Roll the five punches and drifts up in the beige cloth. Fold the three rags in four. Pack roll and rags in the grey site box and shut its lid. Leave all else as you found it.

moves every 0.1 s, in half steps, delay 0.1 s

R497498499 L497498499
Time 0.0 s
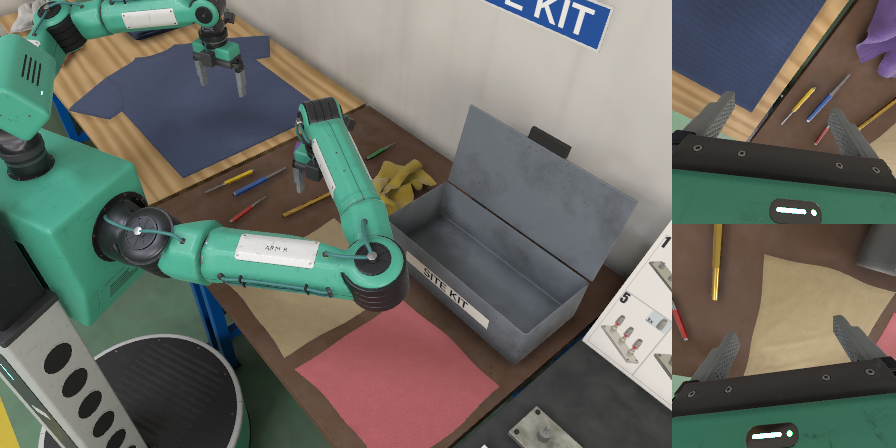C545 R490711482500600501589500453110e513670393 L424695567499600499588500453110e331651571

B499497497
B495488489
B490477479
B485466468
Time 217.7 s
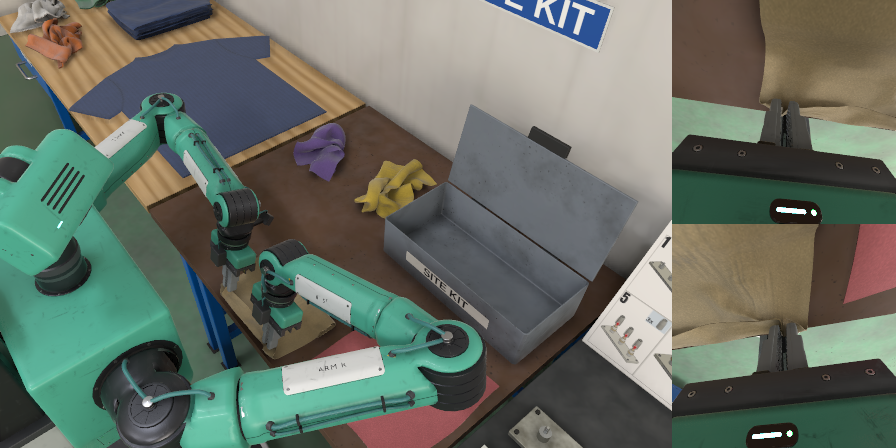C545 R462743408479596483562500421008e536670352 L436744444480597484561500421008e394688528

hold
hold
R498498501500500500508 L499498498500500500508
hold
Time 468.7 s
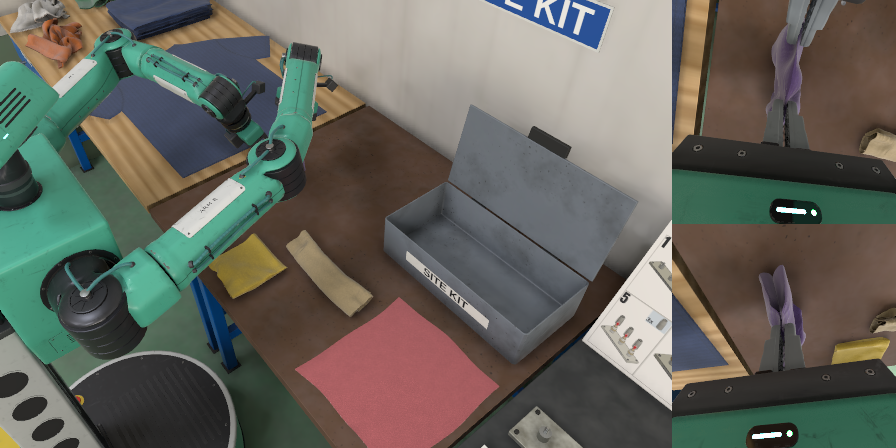C545 R465714540480597483564500423003e468668455 L450716527530592525564500423004e361669570

R479482513 L475482514
R486488508500502500500 L484488508500502500500
R494494500
hold
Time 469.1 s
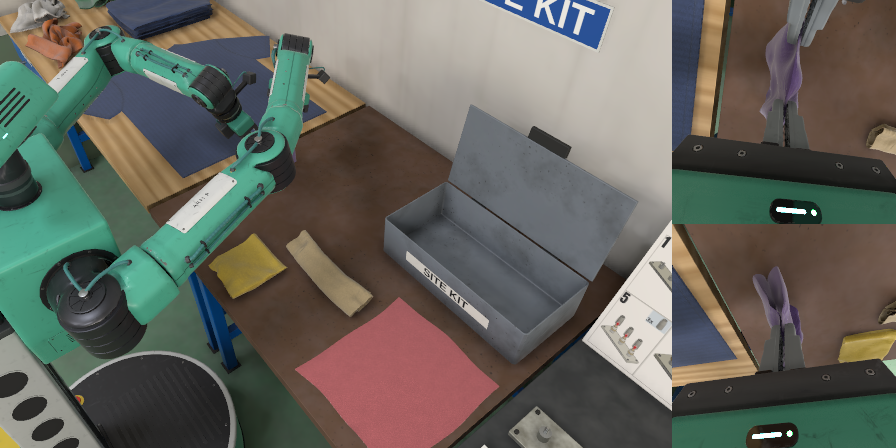C545 R461711543480596483563500422003e463666459 L446712531530592524563500422004e354668572

hold
hold
hold
hold
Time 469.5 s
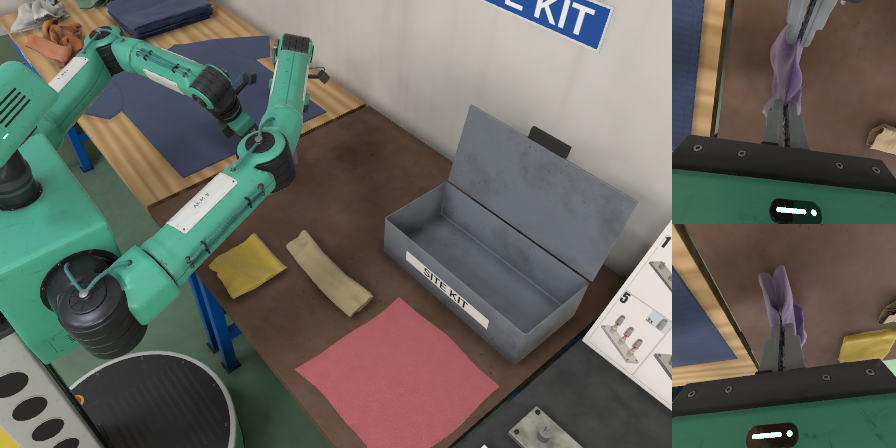C545 R461711543480596483563500422003e463666459 L446712531530592524563500422004e355668572

hold
hold
hold
hold
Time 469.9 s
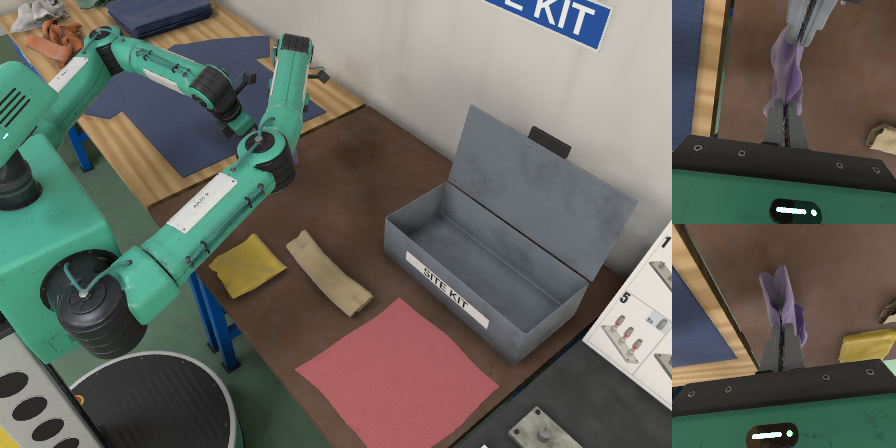C545 R461711543480596483563500422003e463666459 L446712531530592524563500422004e354668572

hold
hold
hold
hold
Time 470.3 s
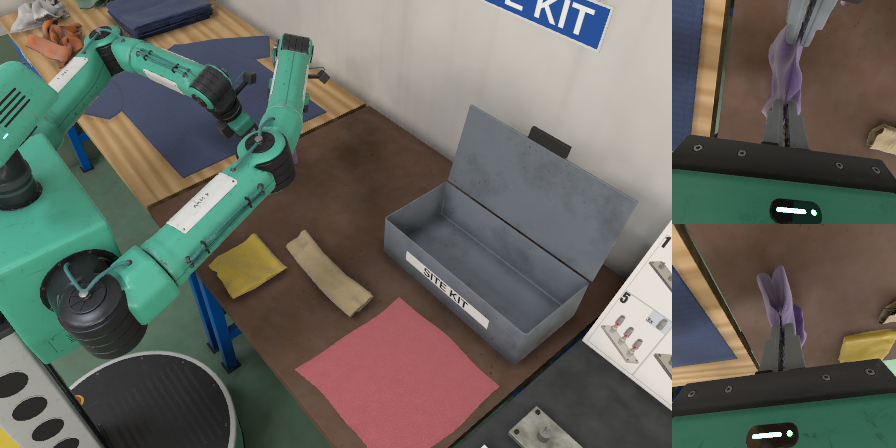C545 R461711543480596483563500422003e463666459 L446712531530592524563500422004e354668572

hold
hold
hold
hold
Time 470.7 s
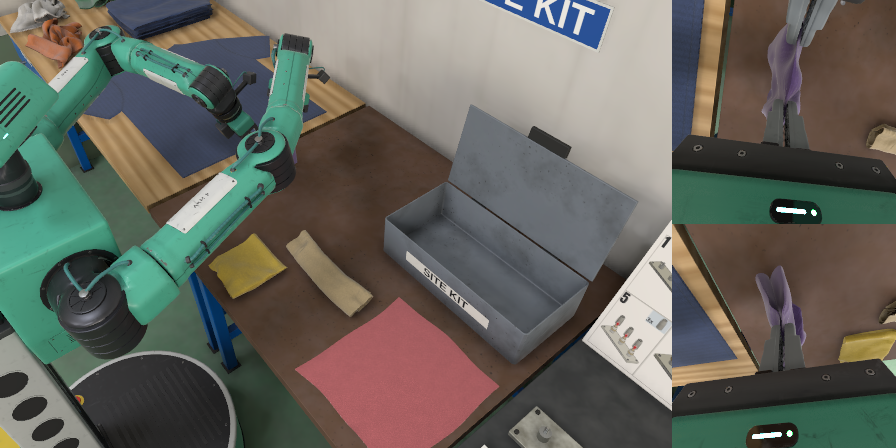C545 R461711543480596483563500422003e463666459 L446712531530592524563500422004e354668572

hold
hold
hold
hold
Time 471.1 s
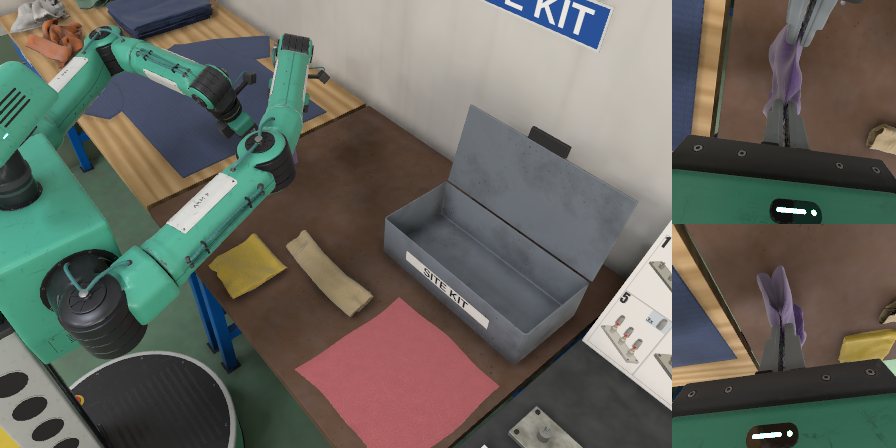C545 R461711543480596483563500422003e463666459 L446712531530592524563500422004e354668572

hold
hold
hold
hold
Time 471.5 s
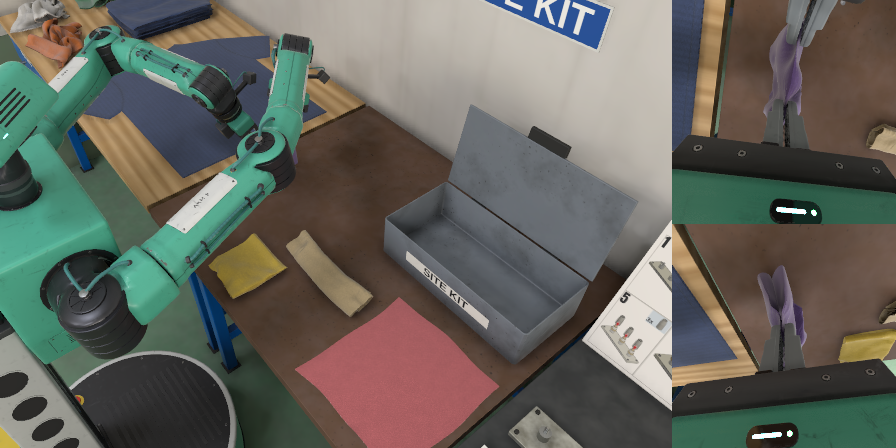C545 R461711543480596483563500422003e463666459 L446712531530592524563500422004e354668572

hold
hold
hold
hold
hold
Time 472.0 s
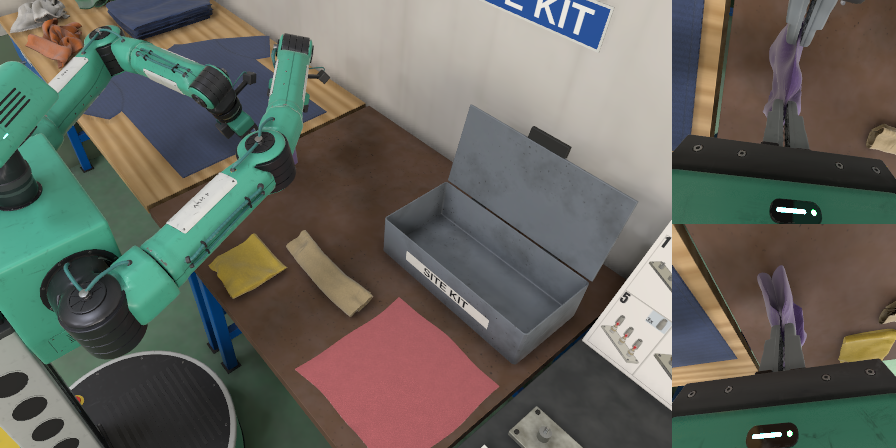C545 R461711543480596483563500422003e463666459 L446712531530592524563500422004e354668572

hold
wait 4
R502508495 L500508496
R506520493502502499500 L506520493502502499500
R513528489 L512528491
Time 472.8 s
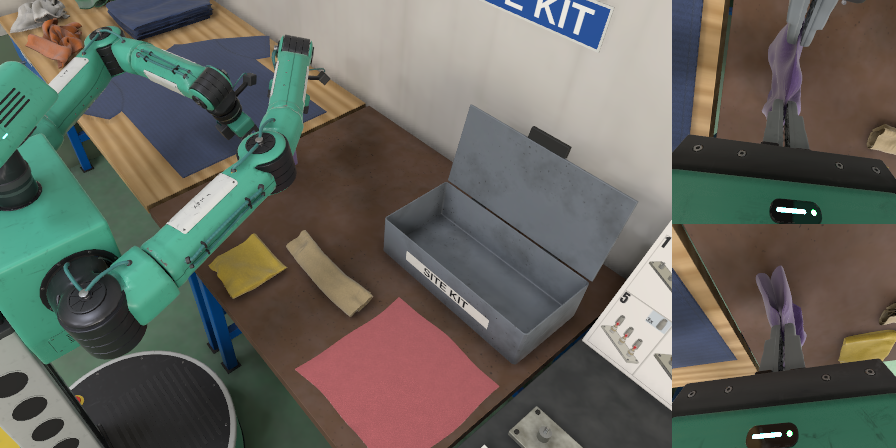C545 R462713543480597484563500422003e463667459 L446714530530592524563500422004e355668572

R517530483500502500500 L514530486
R522528474503502501500 L521526477503502501500
R528524467505502502500 L529522469505502502500
R537518462506500504500 L535520463506500504500e560502477
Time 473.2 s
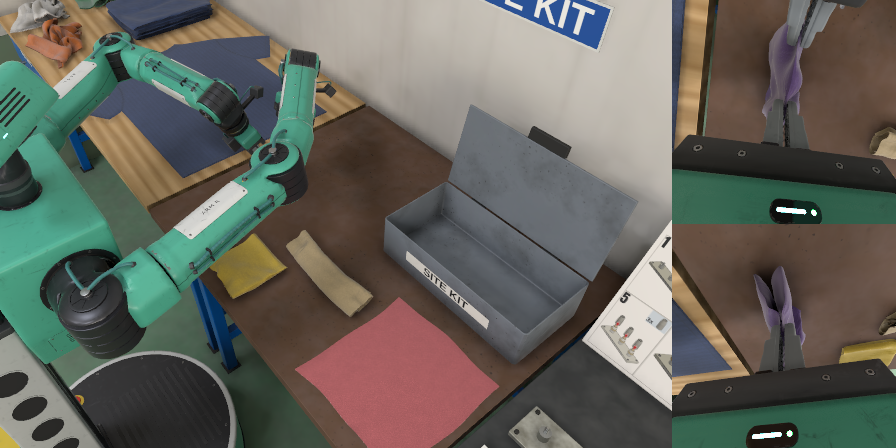C545 R466720539479597485562501421003e469670455 L450721527530592525561502421004e359671571

R536518460507500506500 L538518459507500506500e563496473
R534518461507500506500 L537518462507500506500
R535518463507500506500 L535518465507500506500
R532518468507500506500 L532518466509500505500
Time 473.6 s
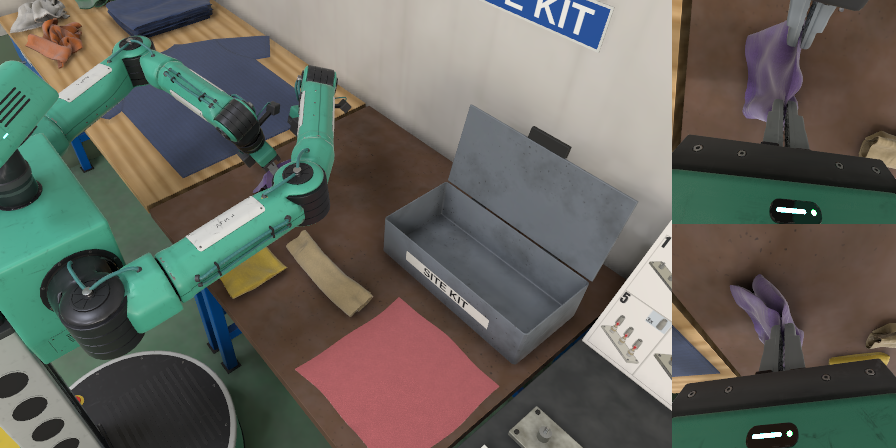C545 R474724531475596490561508421003e480673444 L458725519526592530562508422004e373671565

R532518468507500506500 L532518466509500505500
R532518468509500507500 L532518468509500505500
R532518468509500507500 L532518468509500507500
R532522468509500507500 L533520470509500507500
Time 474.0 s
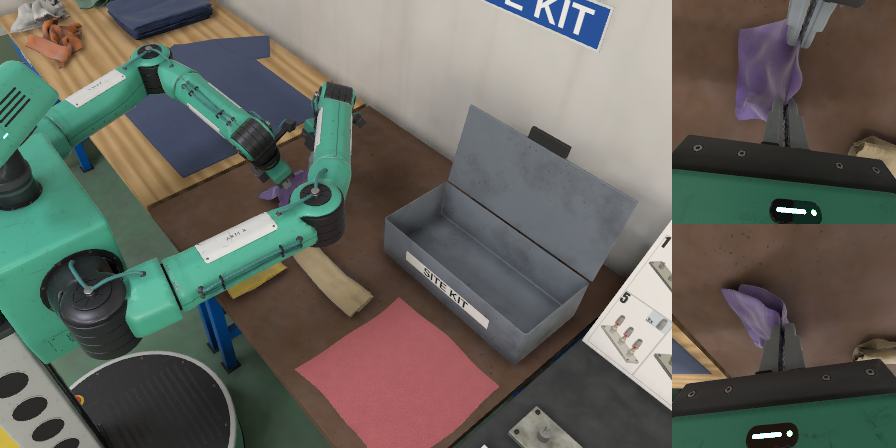C545 R482729524471595496561516422003e488677434 L466730512522591536561516422004e385672557

R532522468509500507500 L533522470509500507500e551504456
R531524470510500509500 L531524470510500509500e549506455
R531526470510500509500 L529526471512502508500e551512450
R528526472510500509500 L528526474511502506500e546512452
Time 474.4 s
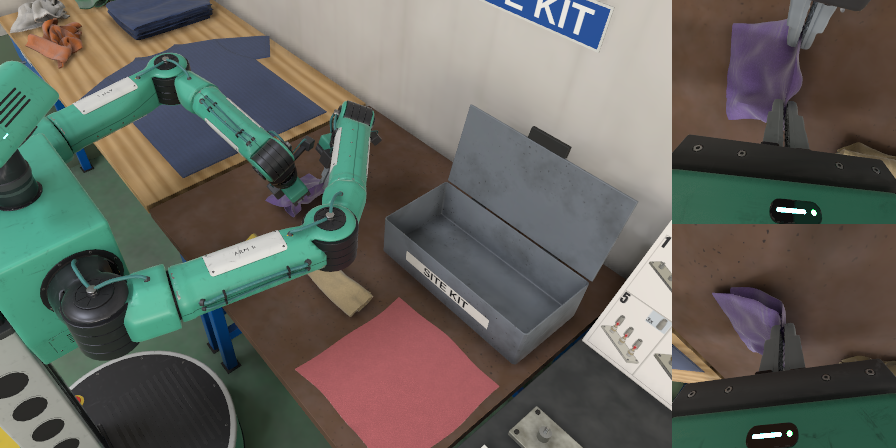C545 R489734517465593503560525424003e493682424 L473735505516589543560526424004e397673547

R523524476509500507500 L523524476509500507500
R518524480511500506500 L517524478509500507500
R514524482511500506500 L514524482509500507500
R511520485507500506500 L512520487507500506500
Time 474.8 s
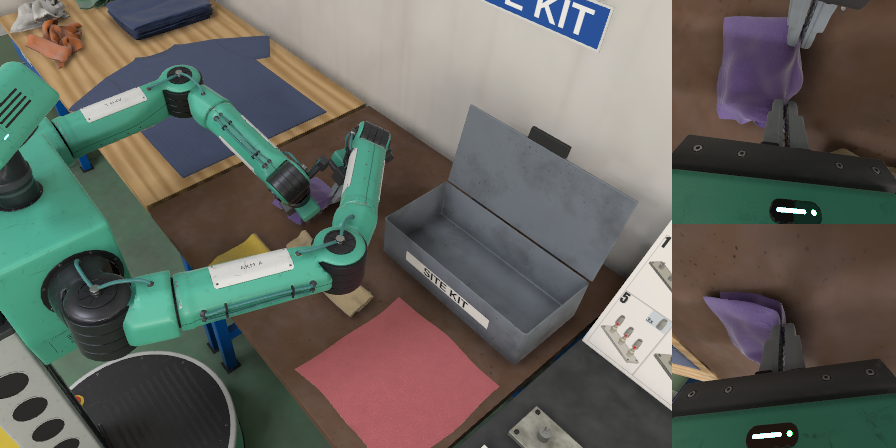C545 R494740512459591511558535426003e497688416 L479741500511586550558535426004e405676537

R507514491504500505500 L509514490506500504500
R502504495503500503500
R499500498
hold
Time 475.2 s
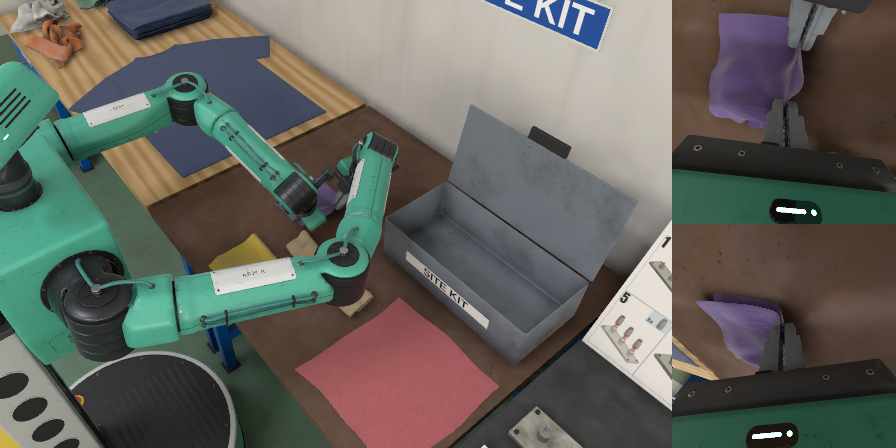C545 R496743510456589514557539428003e498691412 L481744498509584553557540428004e409677532

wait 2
L497502499
R496498501
R497498503
hold
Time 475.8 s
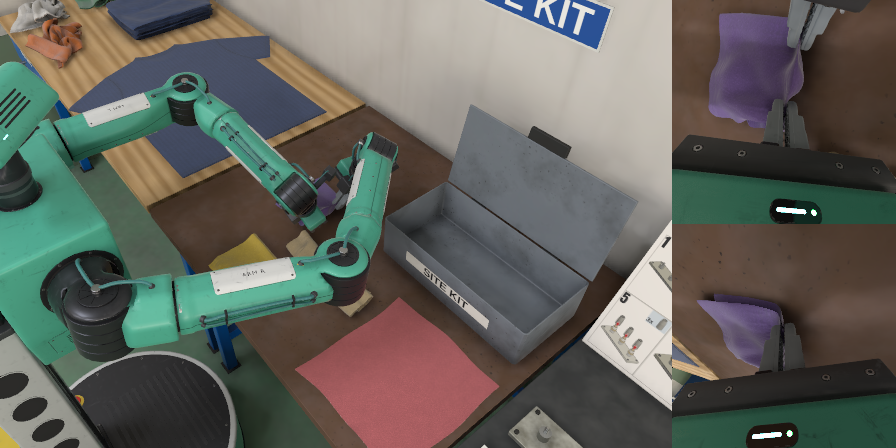C545 R496743510456589514557539428003e498691412 L481744498509584553557540428004e409677532

hold
hold
L498498501500500500500
hold
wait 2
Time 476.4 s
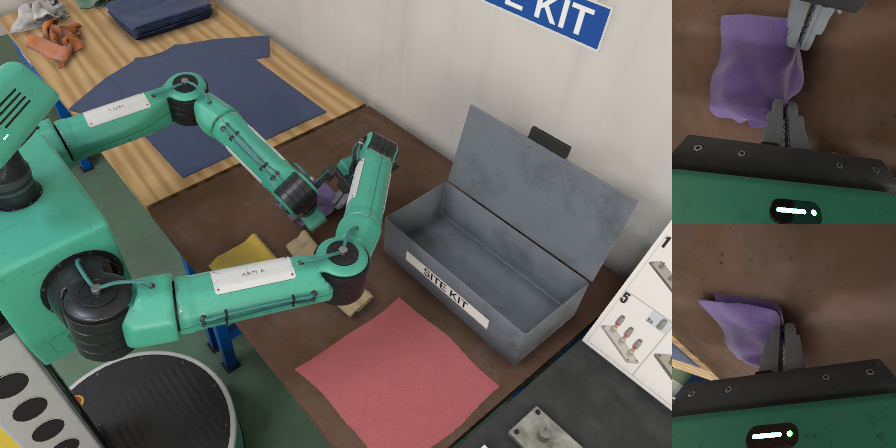C545 R496743511456589514557539428003e498691412 L481744498509584554557540428004e409677531

L498498501500500500500
hold
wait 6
L497502499498500501510
R497498499500500500514 L497504499498502501514
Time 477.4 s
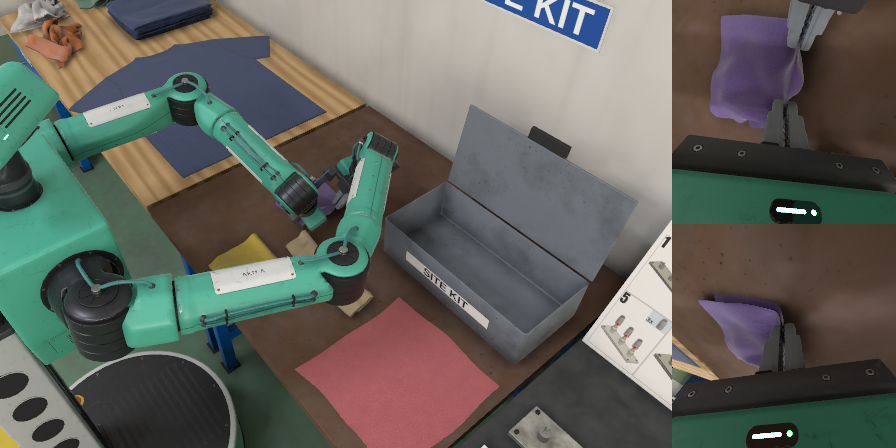C545 R496743511456589514557539428003e498691412 L481743498508584554557540428004e409677531

R499498498 L499502498
R500498496500502500513 L500498496498500501509
R503496492 L502498493
R505496491 L502498493
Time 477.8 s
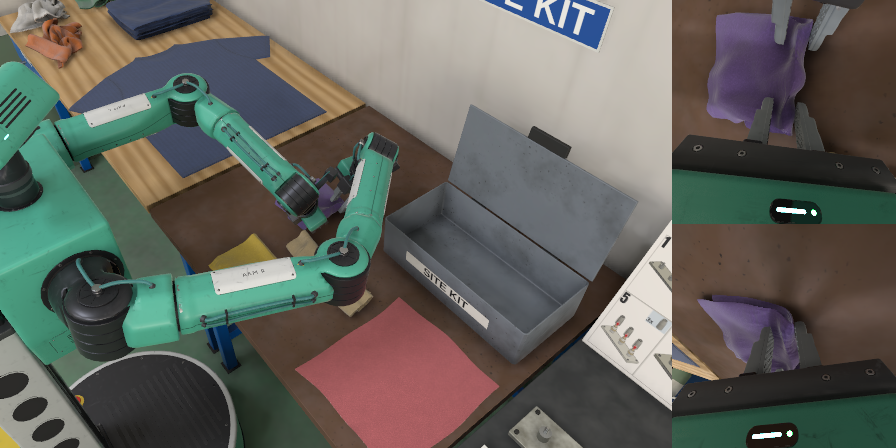C545 R497743510456589514556539427027e498691411 L481744498508585553556540427027e409678531

R506496489497500499500 L506496489497500497500
R510494483497500497503 L510494483496500495503
R518490476493500492500 L516492476493500494500
R523488472488500492500 L520490469490500491500
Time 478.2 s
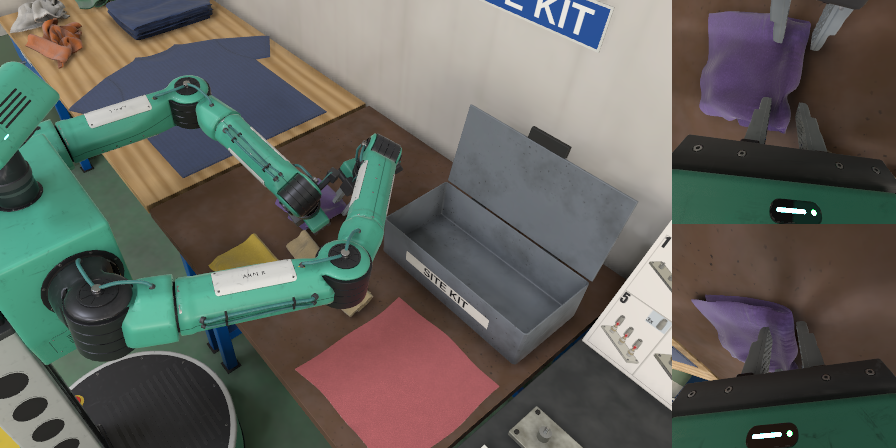C545 R499743508457589513556538427030e499691410 L483744495509586551557537427030e411678529

R518484476487500490500 L515486473487500490500
R512482482487500490500 L507480484487502490500
R508470488486504491500 L494468491485506489500
R504456494485510489500 L484456491484508487500e474484538
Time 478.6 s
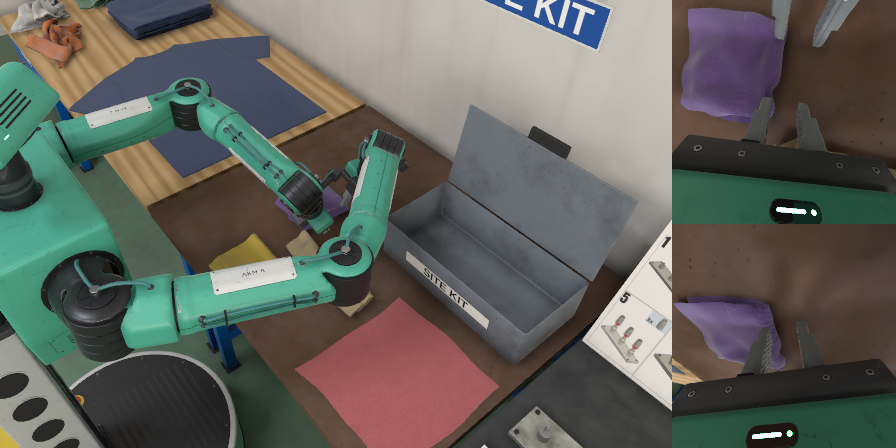C545 R503740502464593505559527424030e499687409 L487741489515589543559527424030e411679529

R500448496485512489500 L476448492485512489500e469480542
R500448496485514489500 L476448492486514491500e469484540
R501458497488512492500 L481458495488510492500
R500470500493508494500 L485470495493508494500
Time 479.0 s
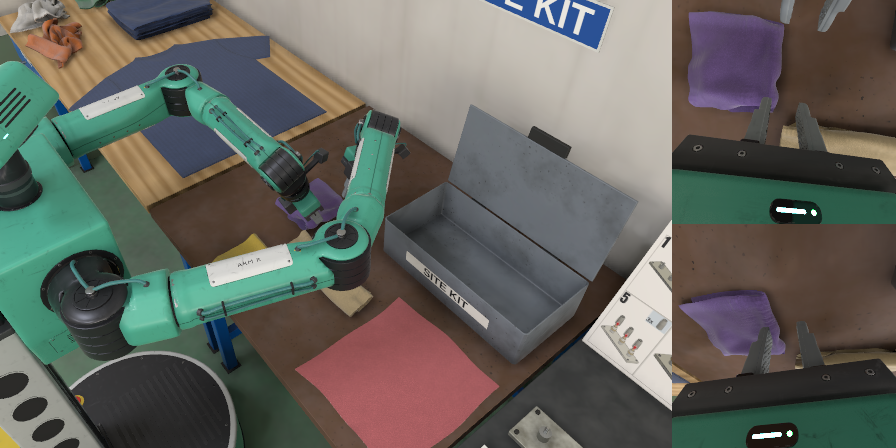C545 R504729501471596497553513416030e498678411 L483731488526592530553513416030e404675538

R500484500497504497500 L490484497
hold
R497498499
hold
